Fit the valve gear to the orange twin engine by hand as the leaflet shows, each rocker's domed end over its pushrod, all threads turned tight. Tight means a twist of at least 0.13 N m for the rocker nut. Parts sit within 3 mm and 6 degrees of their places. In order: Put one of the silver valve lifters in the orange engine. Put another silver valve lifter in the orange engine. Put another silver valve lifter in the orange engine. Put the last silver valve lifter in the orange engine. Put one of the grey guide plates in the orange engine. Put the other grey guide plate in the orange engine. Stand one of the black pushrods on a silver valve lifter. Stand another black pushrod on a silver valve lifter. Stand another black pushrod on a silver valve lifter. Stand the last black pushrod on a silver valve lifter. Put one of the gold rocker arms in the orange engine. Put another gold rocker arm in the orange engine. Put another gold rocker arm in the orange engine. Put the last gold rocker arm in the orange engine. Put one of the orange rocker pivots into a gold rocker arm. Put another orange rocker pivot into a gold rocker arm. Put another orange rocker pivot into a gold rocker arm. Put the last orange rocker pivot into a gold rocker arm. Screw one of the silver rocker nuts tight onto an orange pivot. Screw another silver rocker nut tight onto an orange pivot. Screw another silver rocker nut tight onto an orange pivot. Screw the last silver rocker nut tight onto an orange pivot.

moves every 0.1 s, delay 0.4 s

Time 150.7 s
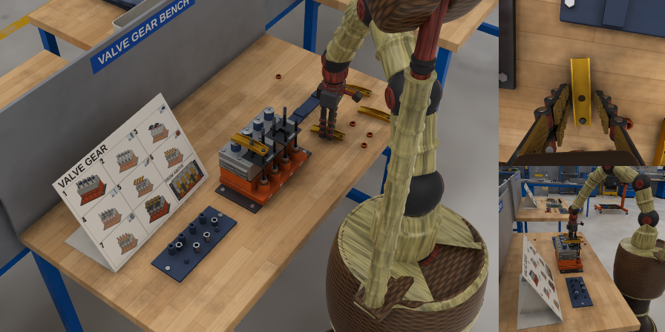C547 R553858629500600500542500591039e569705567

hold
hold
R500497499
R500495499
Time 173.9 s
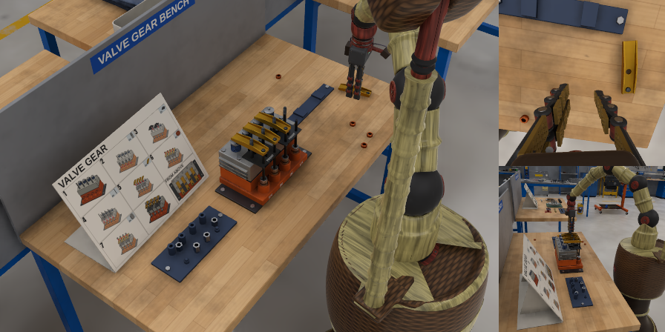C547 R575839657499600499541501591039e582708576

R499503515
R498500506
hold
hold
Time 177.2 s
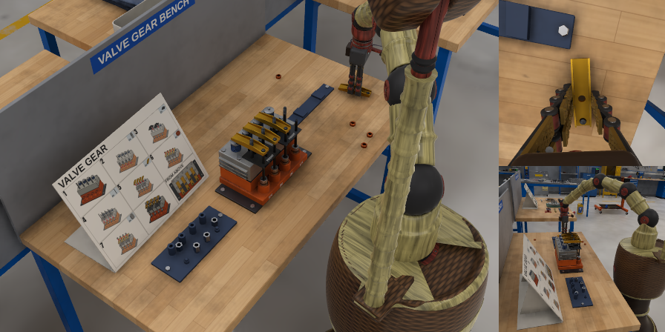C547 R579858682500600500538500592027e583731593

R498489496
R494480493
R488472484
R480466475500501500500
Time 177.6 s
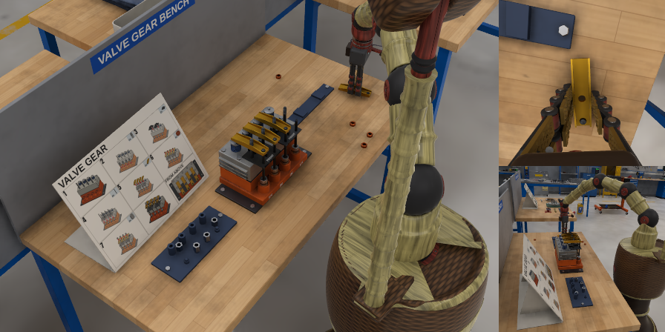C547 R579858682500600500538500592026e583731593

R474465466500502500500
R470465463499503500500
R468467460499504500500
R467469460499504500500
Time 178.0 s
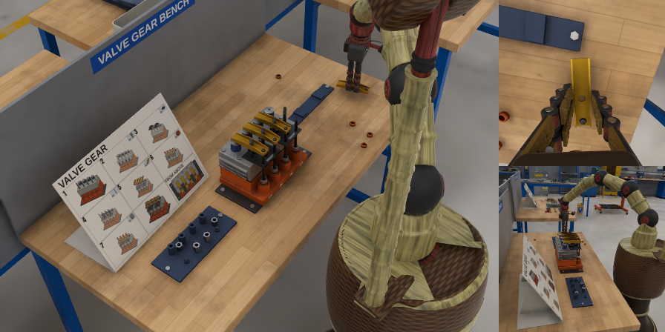C547 R577852680500600500538500592026e582726590

R467470459499504500500
R467471459499504500500
R467472458499505500500
R467472458499505500500
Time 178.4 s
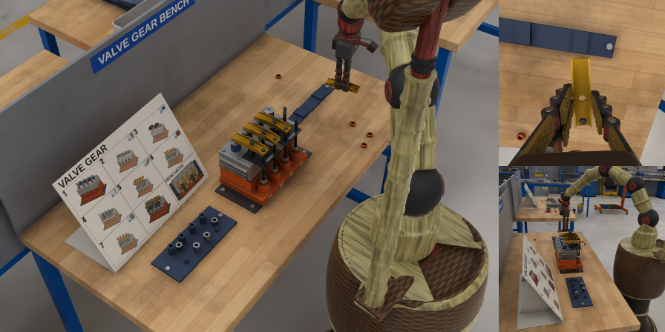C547 R564838664500600501543499590026e577710578

R466472458499504500500
R466472458499504501500
R466473457499504501500
R466473457499505500500
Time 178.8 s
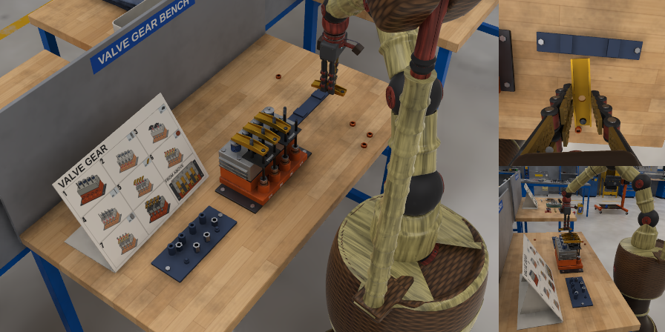C547 R553828649501600501547499588026e572698564

R466474458499504500500
R465474458499504500500
R466475458499503501500
R467476459499503501500
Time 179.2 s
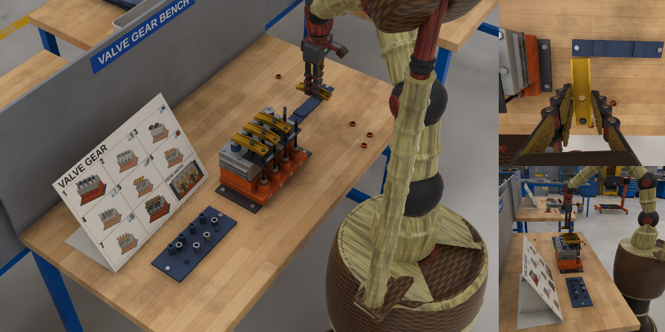C547 R540818633500600501552499585026e568688550

R471480463
R476486470
R484492479
R491497490
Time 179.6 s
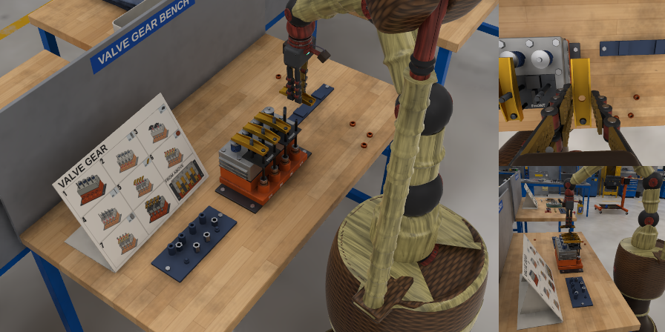C547 R525807614501600501557499582026e567682536

R497499496
R500500499
hold
hold
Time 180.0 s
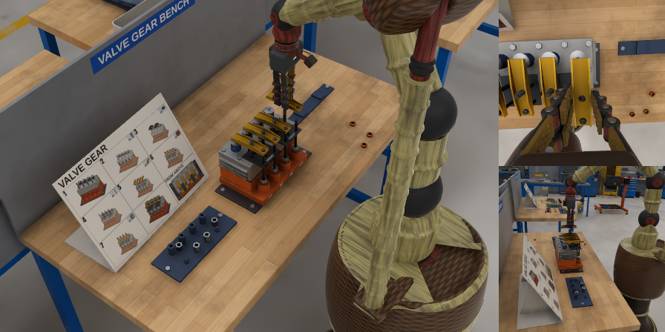C547 R517802603501600501558499581026e566679528

hold
hold
hold
R502498500
hold
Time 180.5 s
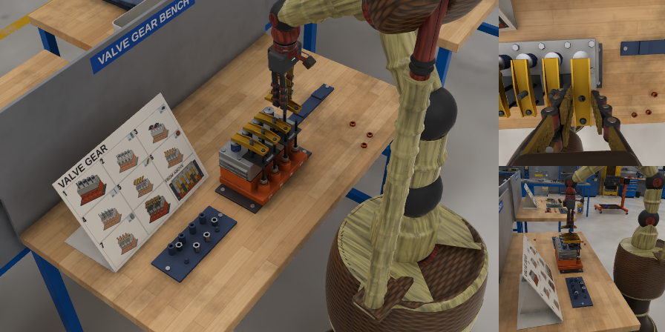C547 R515803602500600500558500581026e566679527

hold
R501499500
hold
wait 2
R501500499
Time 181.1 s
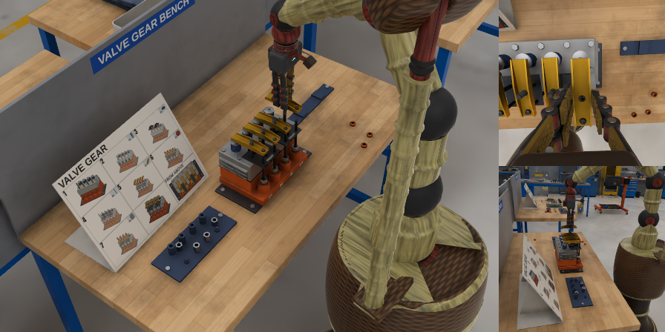C547 R516803602500600500558500581026e566679527

R500502499
R500504499
R501504500
R502504500
R501503499
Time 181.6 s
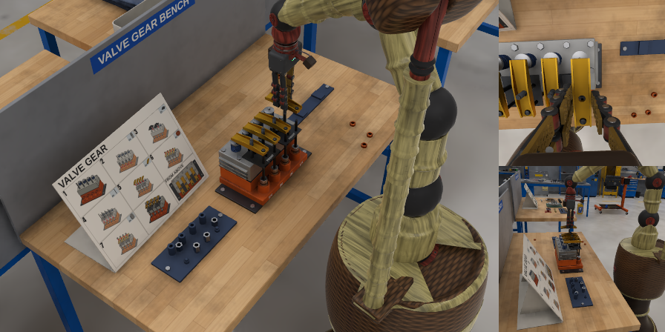C547 R516803603500600500558500581026e566679528

R501503499
R501504499
R501504499
R501503499
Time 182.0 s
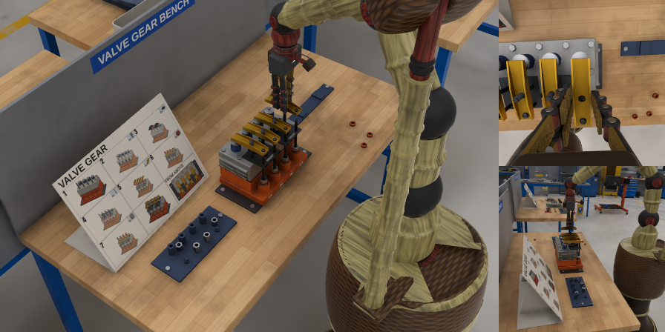C547 R516805603500600500558500581026e565679529

R501503499
R501503500
R501504500
R501503500
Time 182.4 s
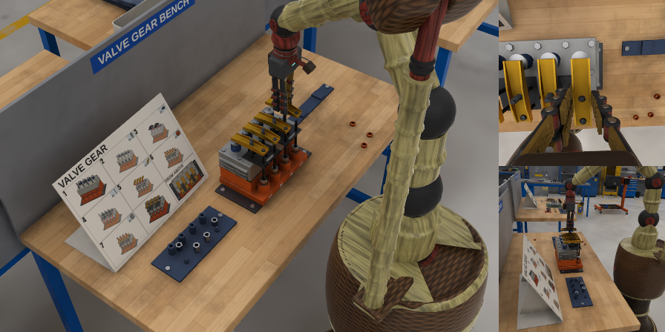C547 R516808603501600500558500581026e565680530

R501504499
R501503499
R501503499
R500501499
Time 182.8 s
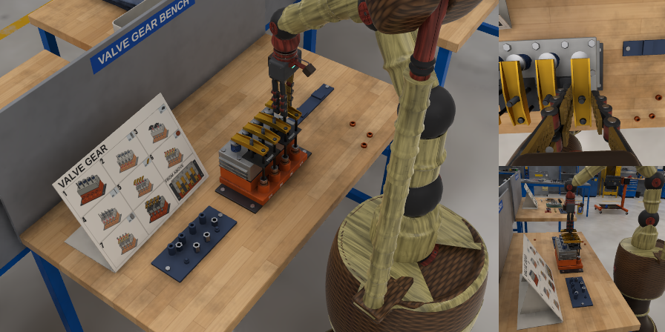C547 R516809603501600500558500581026e564681530

hold
hold
hold
R501499500500500500510
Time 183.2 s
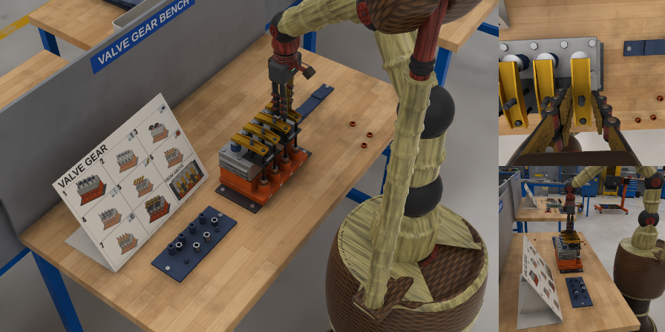C547 R516812603500600500558500581026e564681531

hold
hold
hold
hold
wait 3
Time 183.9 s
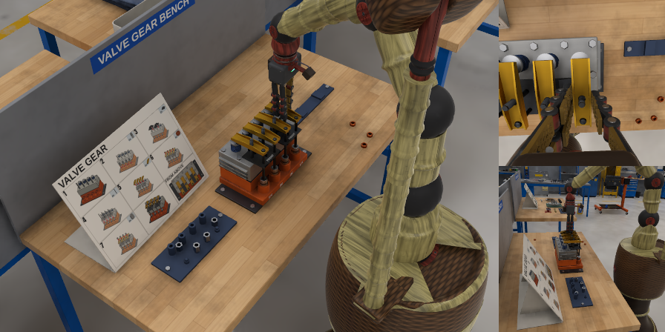C547 R516812603500600500558500581026e563681531

R501497499
R501495499
R502491499
R503487498
R510486493
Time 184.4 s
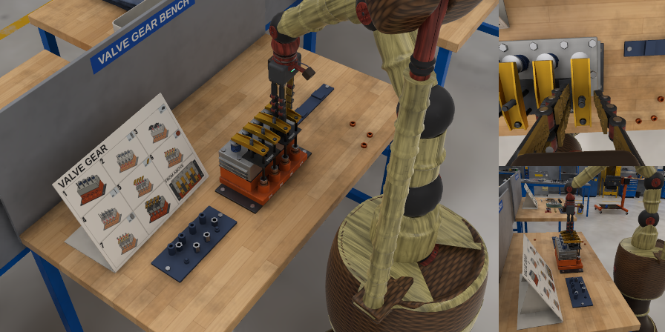C547 R516812603500600500558500581037e563681531

R521489485
R535495480
R546501479
R553509484e518493487
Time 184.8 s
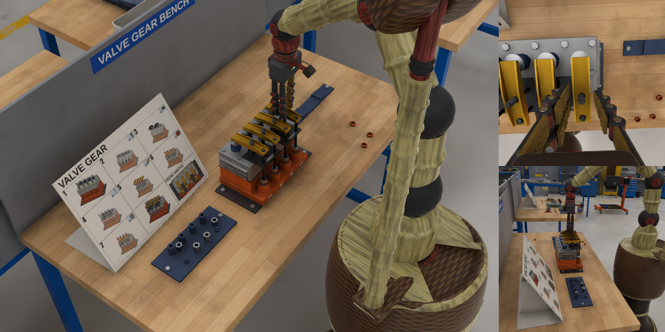C547 R516810602501600500558500581037e564680530

R555517492e514497497
R553525503e509503509
R550532511e506509520
R546535518e504512530
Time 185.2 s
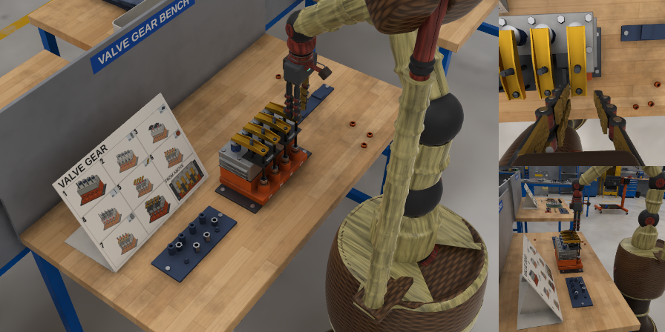C547 R526807597500600500558500581037e572677522

R543536522e504514536
R541538524e504518542
R540539525e506520544
R538539525
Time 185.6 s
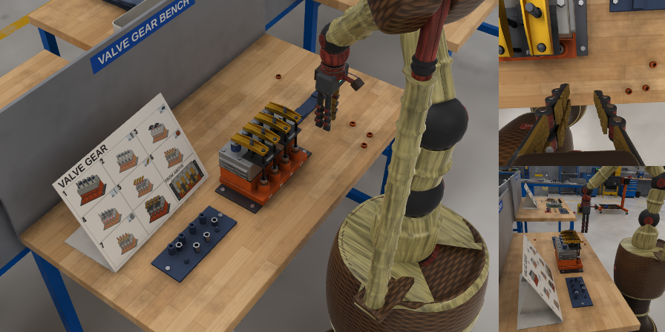C547 R549817596499600500558501581037e577677523

R536538524
R531535521
R524530516
R515522510
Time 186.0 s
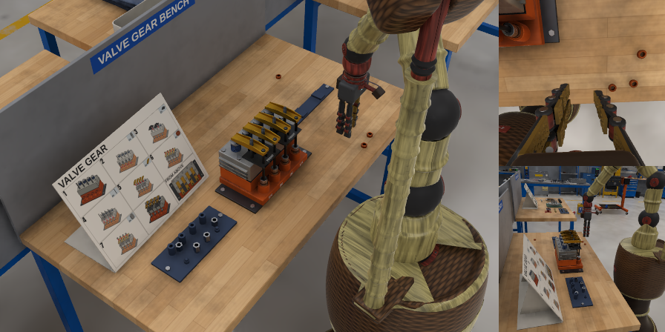C547 R563830604499600499558501581037e579684539

R508513504
R503505502
hold
hold
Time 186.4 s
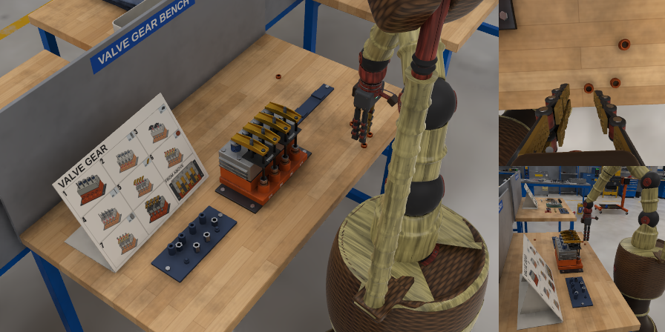C547 R578847615499600499558501581037e583692553

hold
hold
hold
R499498498
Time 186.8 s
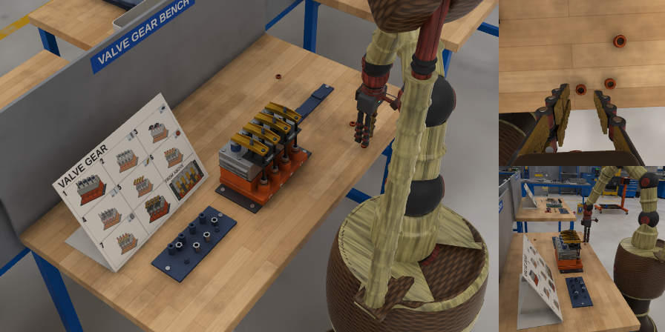C547 R580851616500600500558500581037e584695556

hold
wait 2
R499503499
R499508499
R499512498
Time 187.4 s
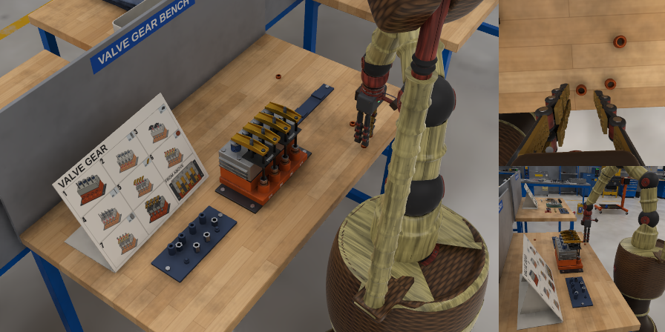C547 R580851616500600500558500581037e584695556

R500513499
R500512498
R500509498
hold
R500500499
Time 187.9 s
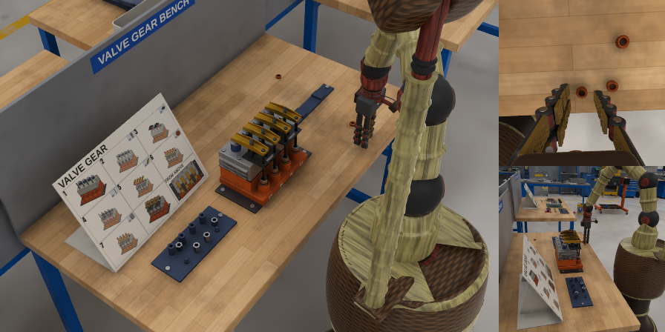C547 R579854616500600500558500581037e583697558

hold
hold
R500498499500500500474
hold
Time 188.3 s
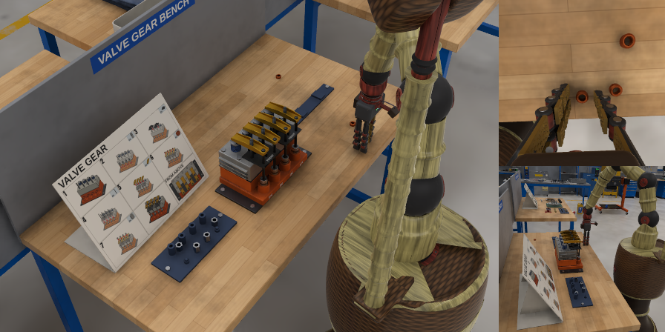C547 R579858616500600500558500581037e583699561

hold
hold
hold
hold
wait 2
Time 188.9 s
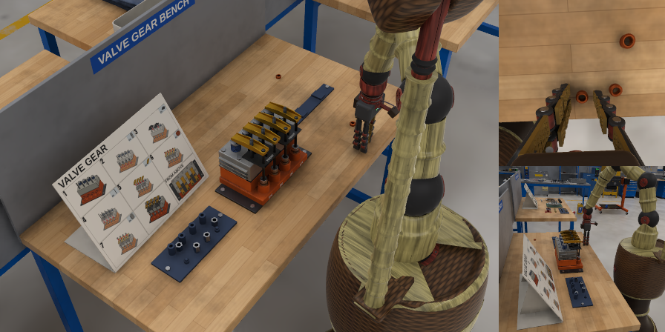C547 R579858616500600500558500581033e583699561

R500497499500500500492
R500495499
R498489498
R494480495
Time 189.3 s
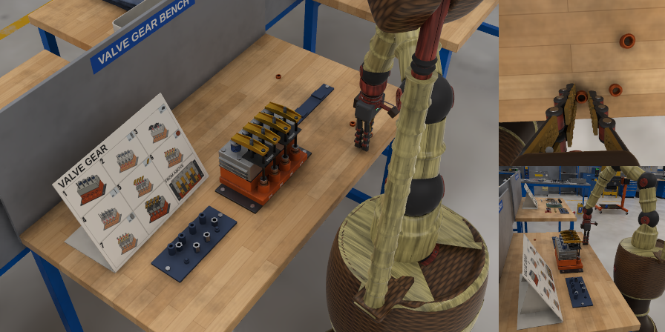C547 R579858616500600500558500581018e583699561

R486469490
R477461484
R470458480
R465458477
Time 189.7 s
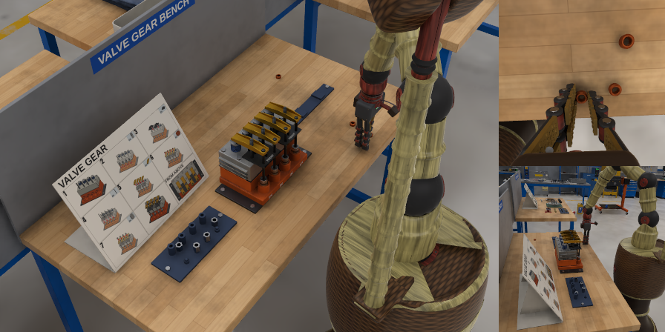C547 R579857616500600500558500581017e583698560

R463459475
R462460475
R461461474
R460462474
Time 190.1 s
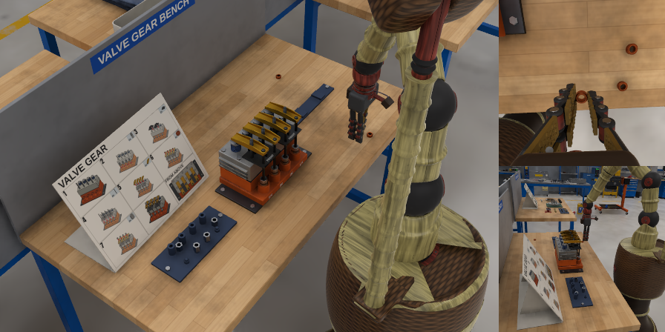C547 R571843611501600500558499581017e580689548

R459462473
R458463473
R457465473
R456468474
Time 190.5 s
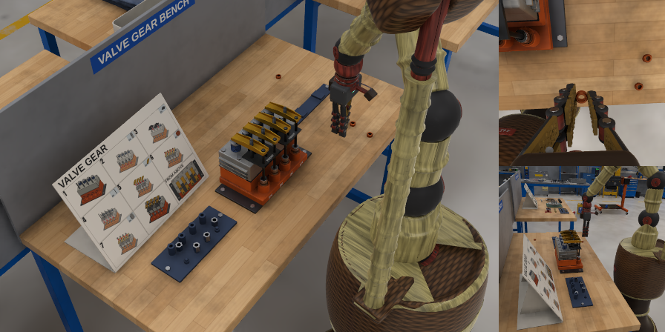C547 R556828601501600501558499581017e576681532

R454471475
R452474475
R449478476
R448482476
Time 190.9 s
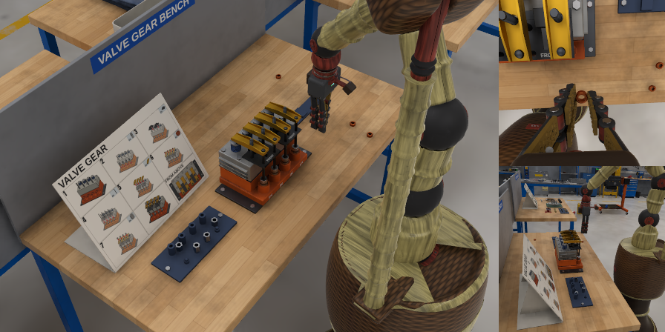C547 R542815591501600501558499581017e576675519

R447489478
R447495480
R452500484
R461503488
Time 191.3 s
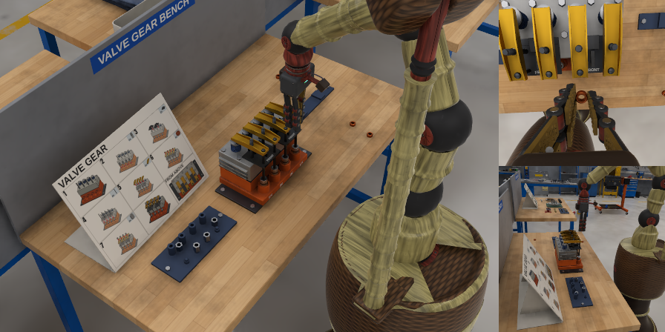C547 R521803580501600501558499581017e574673512

R474504492
R486503496
R495501499
hold
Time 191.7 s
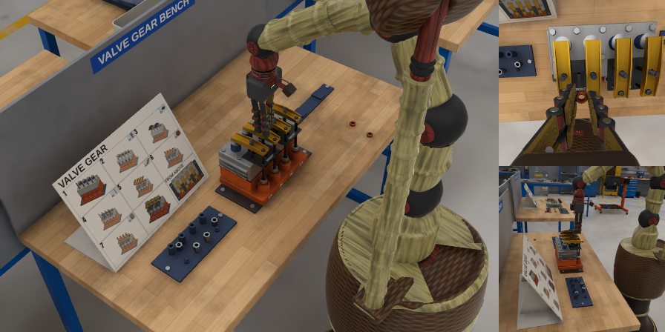C547 R500801571502600500558499581017e566675513

hold
hold
hold
hold
